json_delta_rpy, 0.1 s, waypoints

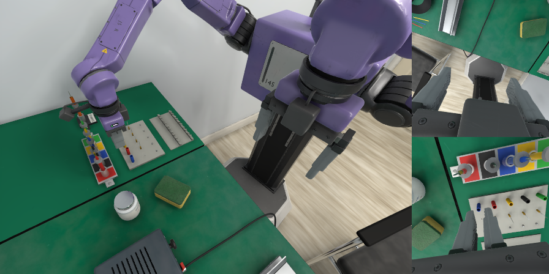R 575 -262 121, 1 0 -100, -17 -99 0, 16. L 431 137 340, 0 0 -100, 0 -100 0, 94. Base. Camera 692 182 600, -51 -44 -74, -71 70 7

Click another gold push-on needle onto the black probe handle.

{"right": {"position": {"x": -58.3, "y": -13.0, "z": -27.0}, "rotation": {"roll": -0.1, "pitch": 0.4, "yaw": -0.4}}, "left": {"position": {"x": 0.1, "y": -0.1, "z": -0.1}, "rotation": {"roll": 0.0, "pitch": -0.1, "yaw": 0.0}}, "base": {"forward": 0.1, "left": 0.0, "turn_left": 0.0}}
